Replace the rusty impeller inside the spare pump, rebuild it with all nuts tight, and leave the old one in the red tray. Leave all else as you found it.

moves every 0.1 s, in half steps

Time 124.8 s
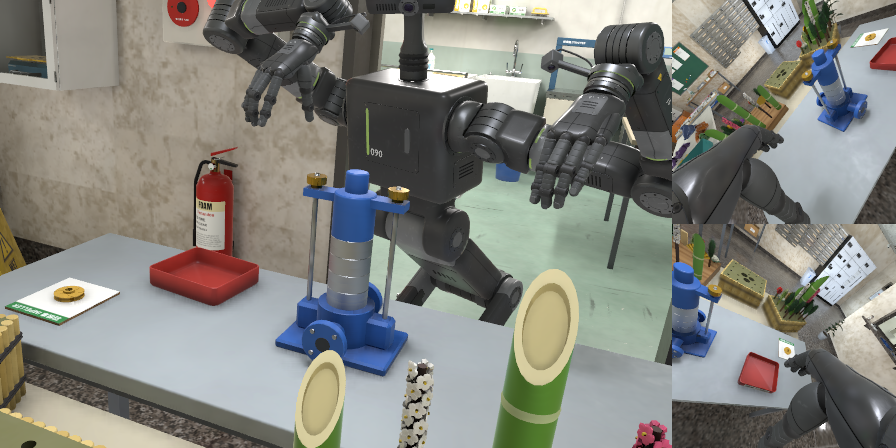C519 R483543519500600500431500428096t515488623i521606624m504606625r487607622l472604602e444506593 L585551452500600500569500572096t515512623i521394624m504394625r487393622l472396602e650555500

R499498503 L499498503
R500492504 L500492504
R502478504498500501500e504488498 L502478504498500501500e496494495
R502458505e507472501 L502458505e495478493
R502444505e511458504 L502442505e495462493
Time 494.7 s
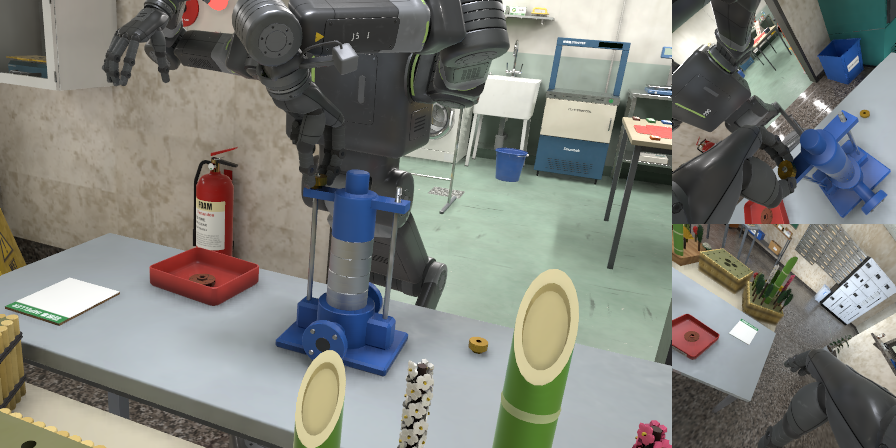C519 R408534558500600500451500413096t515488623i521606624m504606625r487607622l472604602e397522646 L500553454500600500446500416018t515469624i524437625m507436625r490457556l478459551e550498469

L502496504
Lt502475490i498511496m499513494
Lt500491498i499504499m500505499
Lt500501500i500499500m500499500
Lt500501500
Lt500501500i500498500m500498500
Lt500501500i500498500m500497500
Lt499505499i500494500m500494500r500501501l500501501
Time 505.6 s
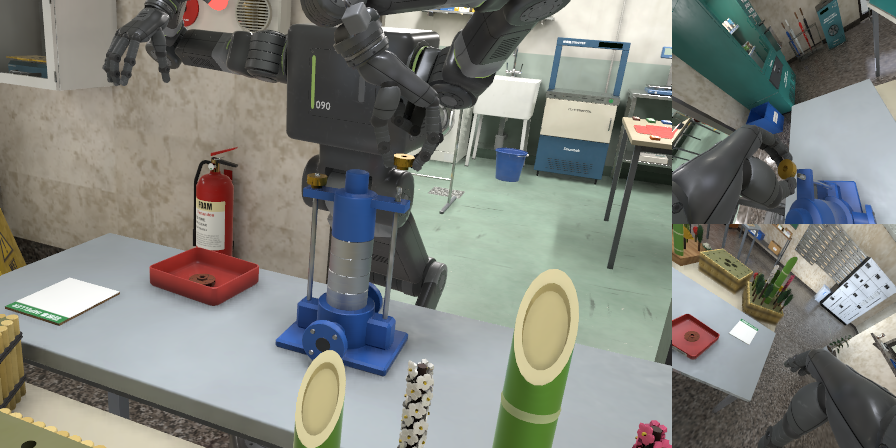C519 R408534559500600500451500413096t515488623i521606624m504606625r487607622l472604602e398521647 L528542443500600500400500491019t515470624i524435625m507436625r490458556l478458551e570482475

L502498499
Lt503481494i498511496m499509497r500499500
L502502499
L499514498e495494502
Re498504496 L497528499e486492504
L497530499e487496501
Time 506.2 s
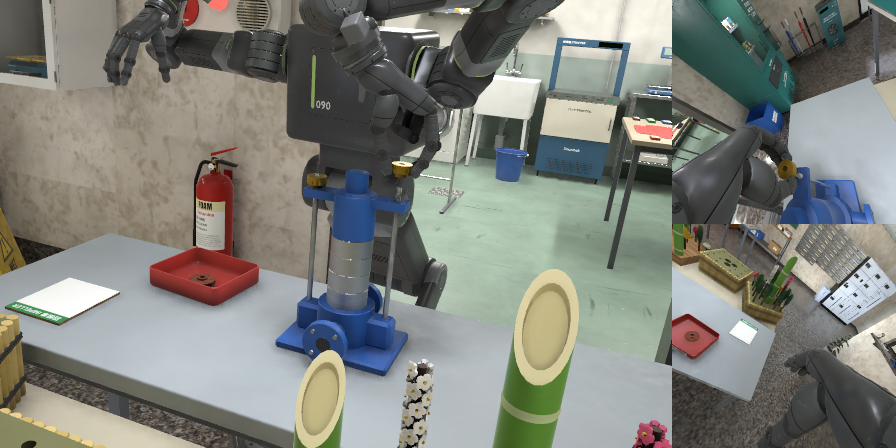C519 R408534559500600500451500413096t515488623i521606624m504606625r487607622l472604602e398521647 L528544443500600500400500491018t516470624i523435625m506437625r490457556l478458551e569481476

L500526500e495504498
L502518499
L504518500
L502520499
L502522499500504500500
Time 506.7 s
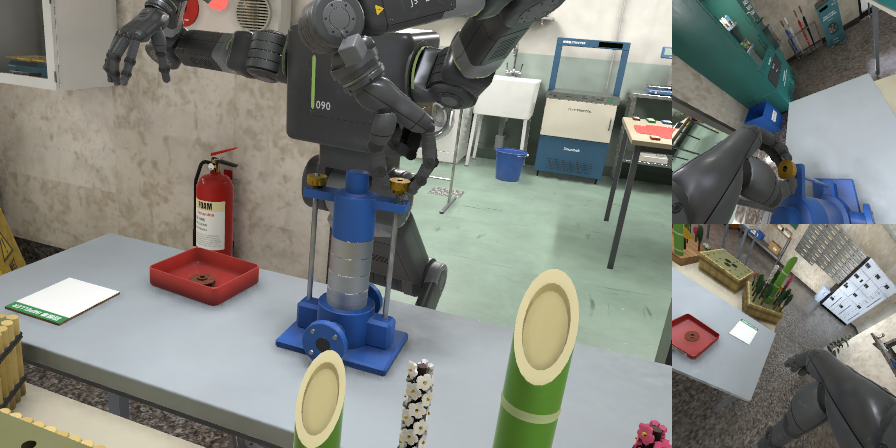C519 R408534559500600500451500413096t515488623i521606624m504606625r487607622l472604602e397521646 L528550443500600500400500491018t515470624i523435625m506437625r490457556l478458551e568483475

L500514500500520500500
L502506499500542500500
L502500499501574502500
L502498499501600502500
L502498499501614502500
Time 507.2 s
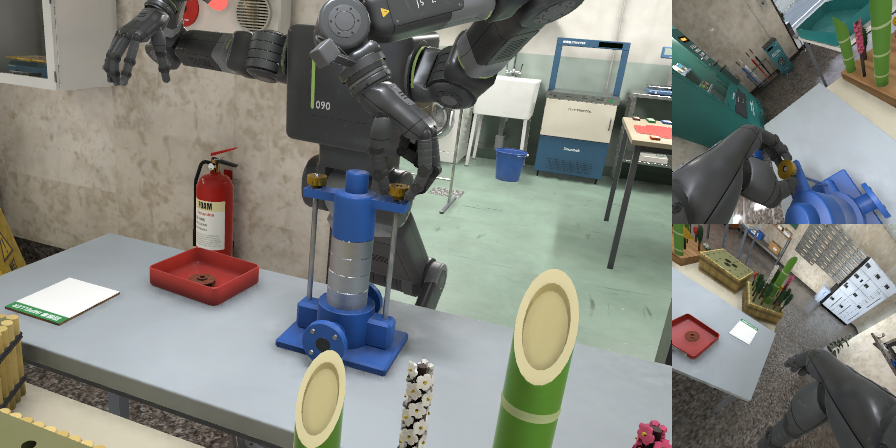C519 R408534559500600500451500413096t515488623i521606624m504606625r487607622l472604602e397521646 L528552443500600500406500535019t516470624i523435625m506437625r490457556l478458551e575482476

L502500499500618500500
L501500502500620500500
L501500502500620500500e617558518
L503500501500620500500t501481494m500508497
L502500499500618500500
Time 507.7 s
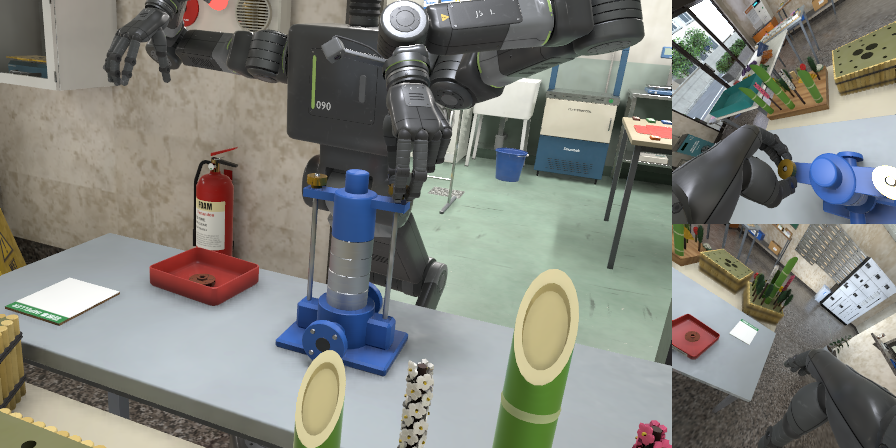C519 R408534559500600500451500413096t515488623i521606624m504606625r487607622l472604602e397522647 L529552443500600500489500599018t516469624i523434625m506437625r490457556l478458551e601491480

L502500499500616500500
L502500499501612502500e585558543
L502500499501606502500
L502500499501598502500
L502500499500596500500
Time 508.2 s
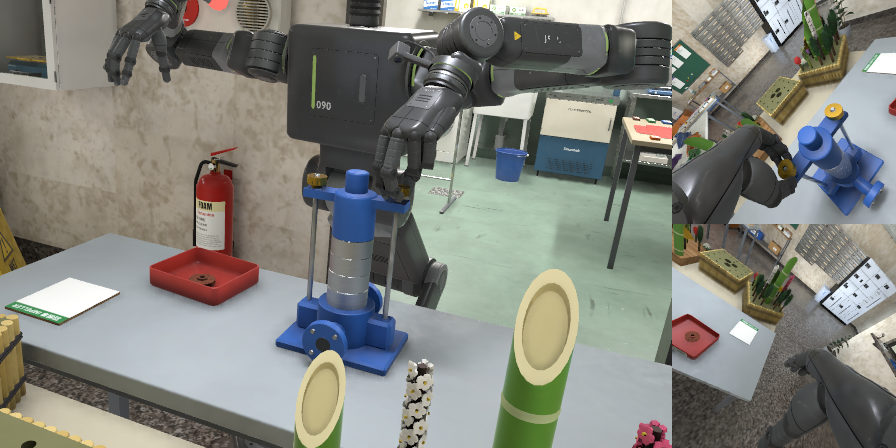C519 R408534559500600500451500413096t515488623i521606624m504606625r487607622l472604602e397521647 L529552443500600500565500576018t516469624i523434625m506437625r490457556l478458551e619505489

L502500499500596500500t500482494i499512497
L502500499502596499500e494526487
L502500499502600499500
L502500499502604499500
L502500499502610499500
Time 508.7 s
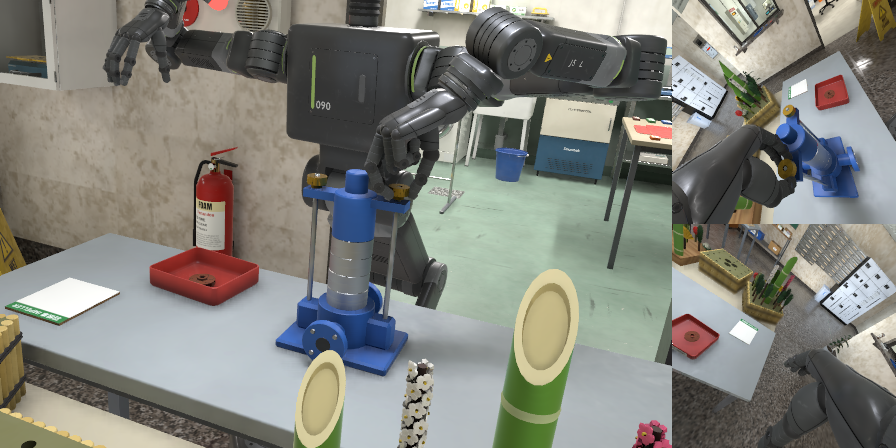C519 R408534559500600500451500413096t515488623i521606624m504606625r487607622l472604602e397521647 L529552443500600498600500495018t515469624i524434625m506436625r490457556l478458551e616509485

L502500499504616498500
L501500497504620498500
L499500498504620498500
L500500500502620499500e392490449
L500500500501620497500
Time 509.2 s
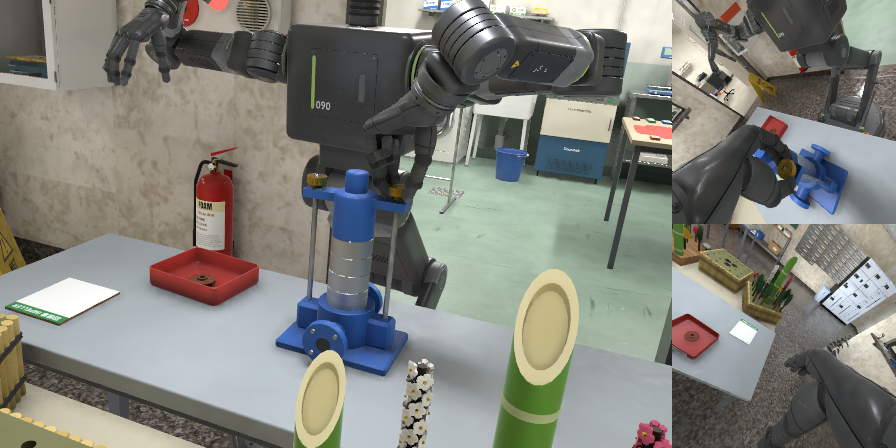C519 R408534559500600500451500413096t515488623i521606624m504606625r487607622l472604602e397521646 L529552442499600499550500413018t514469624i524434625m506436625r490457556l478458551e595509473

L500500500501614497500
L500500500501604497500e414486479
L500500500501598497500e421446494
L500500500499602498500e422416506
L502498499500604500500e430416514
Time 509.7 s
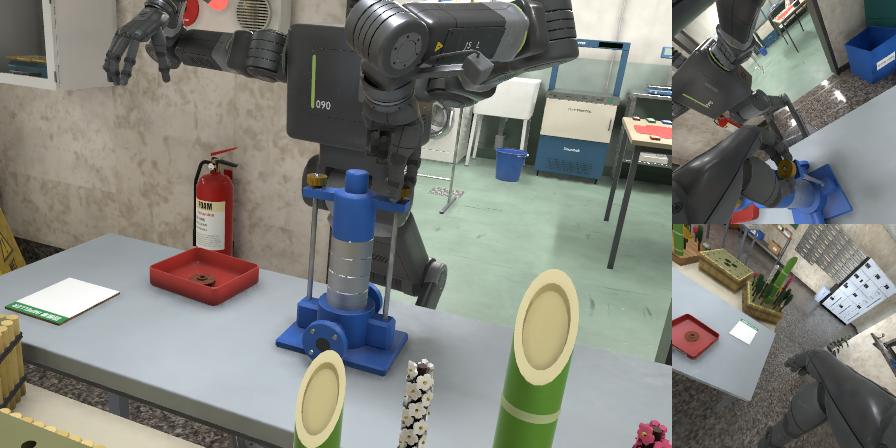C519 R408534559500600500451500413096t515488623i521606624m504606625r487607622l472604602e397521647 L528552443500600500464500407018t514469624i524435625m506436625r490457556l478458551e574499469

L502498499500572500500
L502498499500532500500
L504500498500506500500
hold
hold
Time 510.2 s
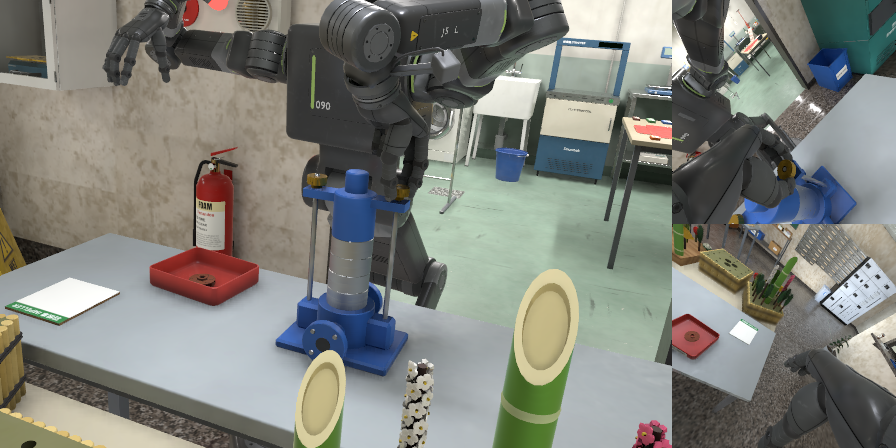C519 R408534559500600500451500413096t515488623i521606624m504606625r487607622l472604602e397521646 L528552443500600500443500418018t513469624i524435625m506436625r490457556l478458551e569493470

L501498497500498500500t502491497i499506498m500505498
L501498497500494500500t501500500i500499500m500501500
L502498499500484500500t500501500m500499500
L502498499500470500500t500501500i500498500m500498500e505496502
L502496499499436503500t500502500i500498500m500498500
